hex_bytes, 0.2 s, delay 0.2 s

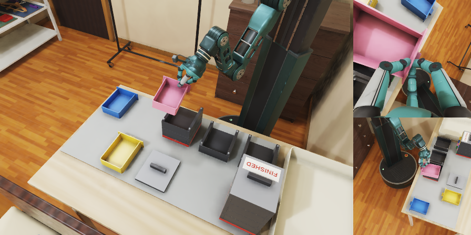R 30 689 797, -44 88 16, 40 4 91, 0, tips 0 -11 152, 5 3 150, -6 4 151. Base. Camera 900, 1 76 66, 100 -1 0

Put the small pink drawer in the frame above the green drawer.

70480F7F07F6827819E048008008008008008008007F37FA800800800
